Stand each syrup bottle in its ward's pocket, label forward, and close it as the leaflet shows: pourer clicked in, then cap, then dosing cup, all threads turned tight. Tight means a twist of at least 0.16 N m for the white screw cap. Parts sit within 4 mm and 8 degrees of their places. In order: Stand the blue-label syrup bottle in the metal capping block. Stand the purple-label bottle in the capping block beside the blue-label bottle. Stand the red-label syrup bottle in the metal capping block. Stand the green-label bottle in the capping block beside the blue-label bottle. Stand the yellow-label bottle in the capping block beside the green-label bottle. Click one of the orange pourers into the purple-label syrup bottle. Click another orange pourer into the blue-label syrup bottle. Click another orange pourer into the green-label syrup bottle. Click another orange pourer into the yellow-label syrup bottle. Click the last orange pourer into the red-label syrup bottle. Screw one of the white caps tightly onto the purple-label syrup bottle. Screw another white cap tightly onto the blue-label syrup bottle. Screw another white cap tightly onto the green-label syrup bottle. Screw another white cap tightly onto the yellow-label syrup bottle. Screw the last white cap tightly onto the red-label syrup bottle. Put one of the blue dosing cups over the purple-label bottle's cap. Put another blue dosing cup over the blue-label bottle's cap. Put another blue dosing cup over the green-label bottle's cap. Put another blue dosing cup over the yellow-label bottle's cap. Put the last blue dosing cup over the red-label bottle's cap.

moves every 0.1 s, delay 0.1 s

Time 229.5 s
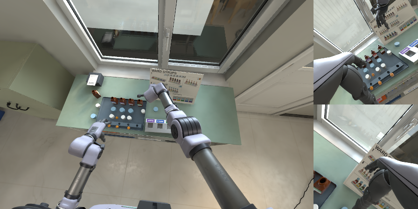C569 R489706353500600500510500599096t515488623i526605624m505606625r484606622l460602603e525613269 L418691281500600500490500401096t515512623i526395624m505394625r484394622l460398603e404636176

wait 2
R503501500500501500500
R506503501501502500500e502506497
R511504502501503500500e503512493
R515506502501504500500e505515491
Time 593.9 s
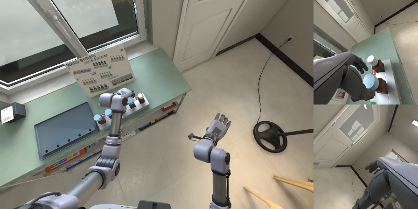C569 R579668286542585533549449570096t515488623i526605624m505606625r484606622l460602603e558646170 L450689334496600503448500415054t515487624i524418625m505418625r489459564l473462559e442650234

L451495504499493499500
L442511504499492499500
L440517504500492499500
L438518504500492499500
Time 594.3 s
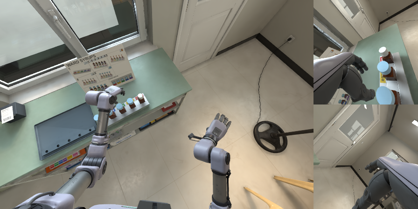C569 R579668286542585533549449570096t515488623i526605624m505606625r484606622l460602603e558646170 L432686336497600502455500411056t515488624i524418625m505418625r489460566l473462559e425648234

L439518504499492499500
L439518504499491499500
L441518504500492499500
L442518504500492499500
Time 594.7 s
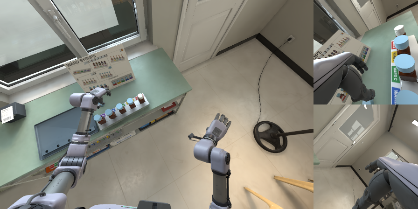C569 R579668286542585533549449570096t515488623i526605624m505606625r484606622l460602603e558646170 L405694338498600500467500406056t515488624i524418625m505418625r489460566l473462559e406642235

L445516504500492499500
L453514504500493500500
L466511502500495500500
L478507501
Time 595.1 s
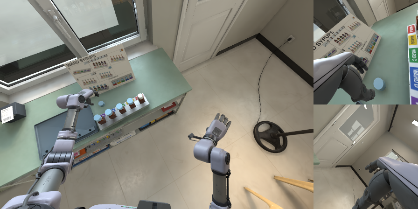C569 R579668286542585533549449570096t515488623i526605624m505606625r484606622l460602603e558646170 L382701339500600500477500403056t515488624i524418625m505418625r489460566l473462559e397636240

hold
L498501500
hold
hold
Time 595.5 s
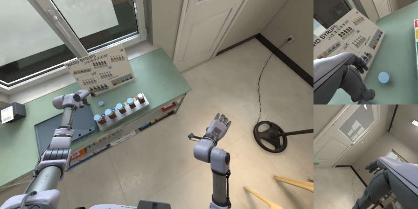C569 R579668286542585533549449570096t515488623i526605624m505606625r484606622l460602603e558646170 L377702340500600500479500402056t515488624i524418625m505418625r489460566l473462559e395634242

hold
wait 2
L506507501
L512515502
L519523503501499500500
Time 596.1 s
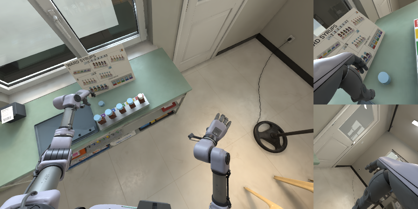C569 R579668286542585533549449570096t515488623i526605624m505606625r484606622l460602603e558646170 L377704340500600499479500402056t515488624i524418625m505418625r489460566l473462559e396635243

L520527504
L516529503
L510527502
L504523501
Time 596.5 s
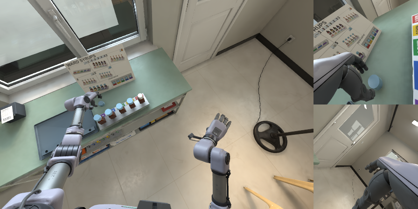C569 R579667286542585533549448570096t515488623i526605624m505606625r484606622l460602603e557646170 L385715341500600500480500402056t515488624i524418625m505418625r489460566l473462559e404637247

L501517500
L500508500
hold
hold
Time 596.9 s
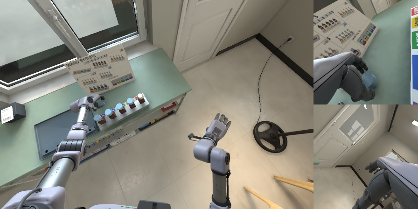C569 R579668286542585533549448570096t515488623i526605624m505606625r484606622l460602603e557646170 L386722341500600500480500402056t515488624i524418625m505418625r489460566l473462559e408636252

L500500500t500498500i500502500m500501500
Lt500494500i499505500m500505500
Lt500491500i499509500m500508500
Lt500490500i499510500m500511500
Lt500498500i500501500m500501500
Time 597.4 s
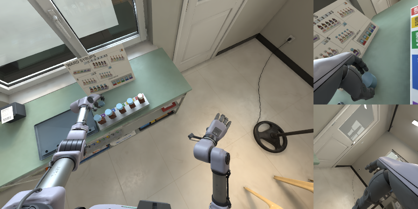C569 R579668286542585533549449570096t515488623i526605624m505606625r484606622l460602603e558646170 L386722341500600500480500402046t515483624i523422625m505422625r489460566l473462559e408636252

Lt501494500i500502500m500502500r500500499l500500499
Lt501489498i500504499m500503499r500500497l500500497
Lt501486497i499507499m500506498
Lt501487497i499508499m500507498r500500497
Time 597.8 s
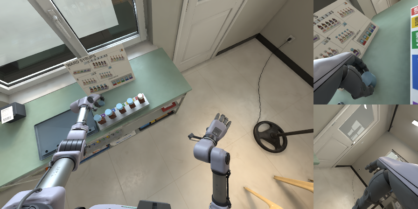C569 R579668286542585533549449570096t515488623i526605624m505606625r484606622l460602603e558646170 L386722341500600500480500402038t515478624i523426625m505426625r489460565l473462558e408636252

Li499509499r500500497l500500498
Lm500507499l500500498
Lr500500497l500500498
Li499507499r500499497l500500498
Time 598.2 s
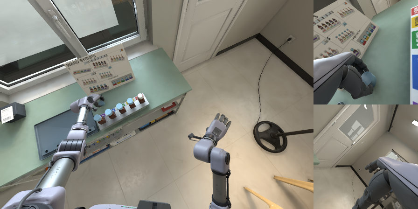C569 R579668286542585533549449570096t515488623i526605624m505606625r484606622l460602603e558646170 L386722341500600500480500402035t515477624i523427625m505427625r489460561l473462555e408636252

L500499500
L499490500r500499498l500499498
L502480500500501500500
L515471502500506500500t500488498r500499498l500499498
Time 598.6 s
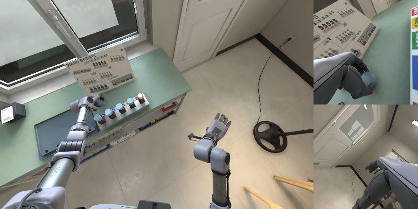C569 R579668286542585533549449570096t515488623i526605624m505606625r484606622l460602603e558646170 L386720341500600500480500402035t515477624i523427625m505427625r488459558l473462553e407637251

L531467506500512500500
L546470509500518500500
L556474511499522500500l500499499
L560476512499524499500
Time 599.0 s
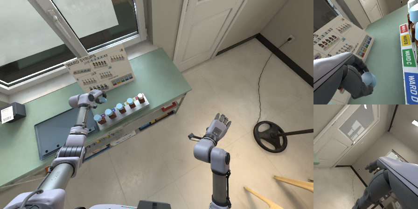C569 R579668286542585533549449570096t515488623i526605624m505606625r484606622l460602603e558646170 L398707343499600501464500407035t514477624i523428625m505427625r488458556l473461551e407639245

L561477512500525499500
L562476512500525499500
L561477511499524500500
L561477512499525500500
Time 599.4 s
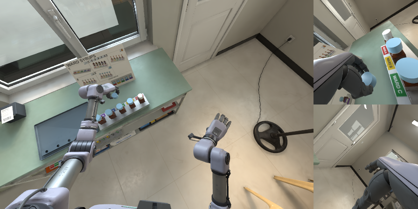C569 R579668286542585533549448570096t515488623i526605624m505606625r484606622l460602603e557646170 L423697348500600500434500425035t514477624i523428625m505427625r488458556l472460551e418640252

L562477512500525499500
L558478511500523499500
L553479510500521500500
L542484508499517500500
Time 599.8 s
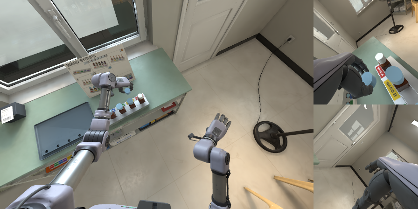C569 R579668286542585533549448570096t515488623i526605624m505606625r484606622l460602603e557646170 L448688352500600500412500452035t514477624i523428625m505427625r488458556l472460551e433636263

L528489505499511500500
L514495502500505500500
L505498501500502500500t502487497r500499500l500499500
hold
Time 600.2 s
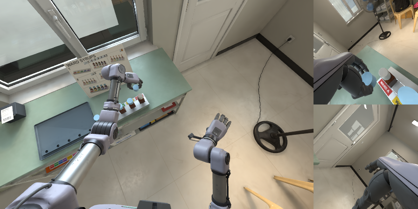C569 R579668286542585533549448570096t515488623i526605624m505606625r484606622l460602603e557646170 L462683355499600500405499468035t514477624i523428625m505427625r488458556l472460551e442631270

hold
hold
hold
hold
L504502492500500499500
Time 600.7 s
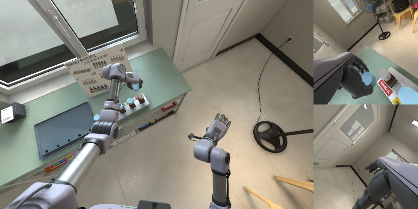C569 R579668286542585533549449570096t515488623i526605624m505606625r484606622l460602603e558646170 L462683355499600500405499469035t515477624i523427625m505427625r488457556l472459551e442630271

L509503484
L513505478500500499500
L514506478
L510508483500500499500
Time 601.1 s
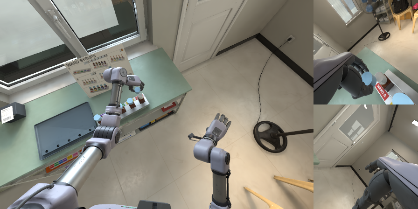C569 R579668286542585532549449570096t515488623i526605624m505606625r484606622l460602603e558646170 L465684349501600500405501469035t515477624i523427625m505427625r488457556l472459551e444635265

L506511490
L502512496
L501510499
L500507500
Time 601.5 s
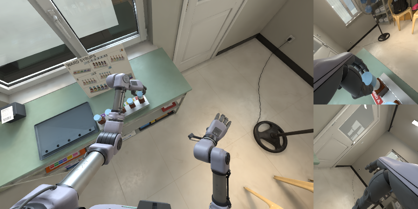C569 R579668286542585533549449570096t515488623i526605624m505606625r484606622l460602603e558646170 L468688344501600500405501469035t515477624i523427625m505427625r488457556l472459551e445638260

hold
hold
hold
L500505500
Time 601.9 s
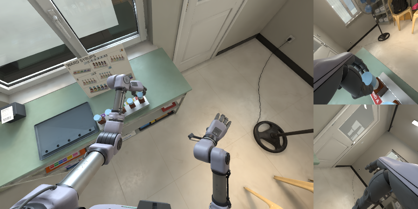C569 R579668286542585533549449570096t515488623i526605624m505606625r484606622l460602603e558646170 L468690344501600500405501469035t515477624i523427625m505427625r488457556l472459551e445638260

L500509500
L500510500
L500508500
L500506500
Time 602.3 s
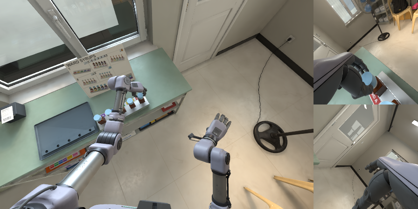C569 R579668286542585533549449570096t515488623i526605624m505606625r484606622l460602603e558646170 L468693344501600500405501469035t515477624i523427625m505427625r488457556l472459551e445638260

L500504500
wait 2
Lt500490498i500505499m500504499
L500501500t500497500i500502500m500501500
L500500500t500501500i500499500m500499500
hold
Li500499500m500499500
Lt500501500i500499500m500499500
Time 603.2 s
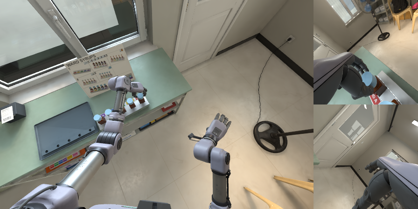C569 R579668286542585533549449570096t515488623i526605624m505606625r484606622l460602603e558646170 L468694344501600500405501469039t515480624i523425626m505426625r488457556l472459551e445638260

Lt500503500i500497500m500497500
Lt500507500i501494500m500493500r500501503l500501502
Lt500507500i501494500r500503506l501502505
L500497500r500503507l501503505
L500489500r500502506l500502506
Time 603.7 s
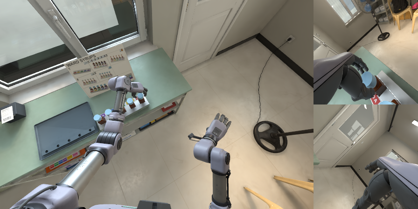C569 R579668286542585533549449570096t515488623i526605624m505606625r484606622l460602603e558646170 L468694344501600500405501469052t515486624i524419626m505419625r488459560l473461554e445638260

L500480497r500500504
L499470489r500500503l500500503
L498467479
L497470468500500501500
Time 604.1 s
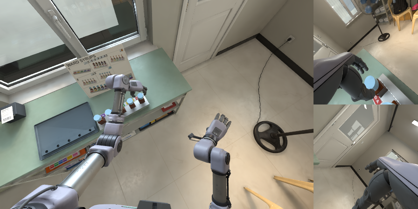C569 R579668286542585533549449570096t515488623i526605624m505606625r484606622l460602603e558646170 L468684341501600501405501469054t515487624i524419626m505418625r489460565l473463559e445640257

L497476463
L498483468
L498489478
L499495490
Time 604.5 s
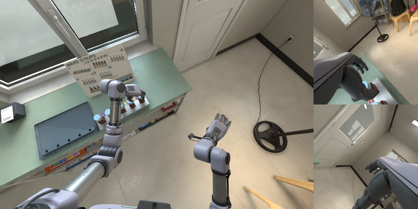C569 R579668286542585532549449570096t515488623i526605624m505606625r484606622l460602603e558646170 L466675328500600501405501469054t515488624i524419626m505418625r489460566l473462559e445645246

L500499497499500500500
hold
hold
hold
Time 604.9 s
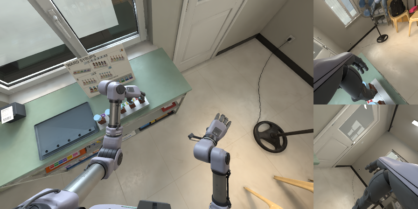C569 R579668286542585533549449570096t515488623i526605624m505606625r484606622l460602603e558646170 L466674326500600501405500469054t515488624i524419626m505418625r489460566l473462559e445646244

hold
hold
hold
hold
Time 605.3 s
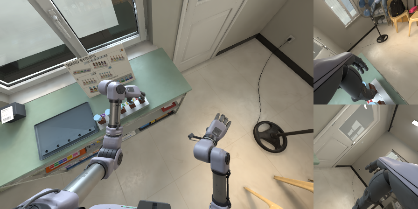C569 R579668286542585533549449570096t515488623i526605624m505606625r484606622l460602603e558646170 L466674326500600500405500469054t515488624i524419626m505418625r489460566l473462559e445646244

hold
hold
hold
hold
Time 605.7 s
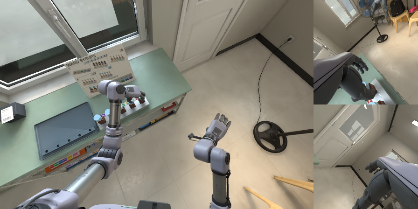C569 R579668286542585533549449570096t515488623i526605624m505606625r484606622l460602603e558646170 L466674326500600500405500469054t515488624i524419626m505418625r489460566l473462559e445646244

done
